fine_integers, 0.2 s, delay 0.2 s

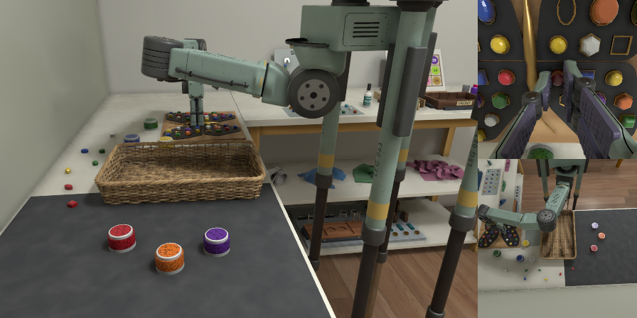R 442 -493 36, 0 0 -100, 8 100 0, 13. Base. Camera 562 775 437, -19 -90 -40, -98 21 0
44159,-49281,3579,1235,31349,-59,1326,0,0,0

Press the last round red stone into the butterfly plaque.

44173,-49187,3378,1377,31334,77,2874,-14,-3,1
